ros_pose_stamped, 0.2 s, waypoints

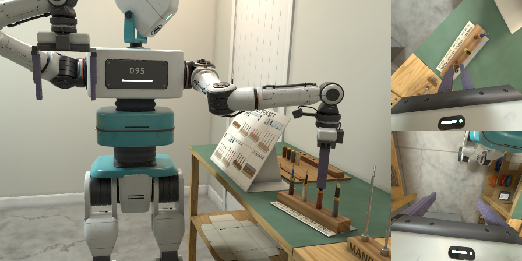R 350 -200 351, 0 0 -100, 0 100 0, 128. L 474 513 120, 0 0 -100, -88 47 0, 21. Base. Camera 1437 -66 486, -96 20 -21, 20 98 3
right_pose: {position: {x: 0.3496, y: -0.1999, z: 0.3508}, orientation: {x: 0.000, y: 1.000, z: 0.000, w: 0.000}}
right_gripper: {position: 0.1280}
left_pose: {position: {x: 0.4744, y: 0.5130, z: 0.1195}, orientation: {x: -0.514, y: 0.858, z: 0.002, w: 0.001}}
left_gripper: {position: 0.0213}
base: {forward: 0.0000, left: 0.0000, turn_left: 0.000}

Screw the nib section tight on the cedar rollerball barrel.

right_pose: {position: {x: 0.3497, y: -0.2000, z: 0.3506}, orientation: {x: 0.000, y: 1.000, z: 0.000, w: 0.000}}
left_pose: {position: {x: 0.4745, y: 0.5130, z: 0.1195}, orientation: {x: -0.697, y: 0.717, z: 0.000, w: 0.002}}
base: {forward: 0.0002, left: 0.0000, turn_left: 0.000}
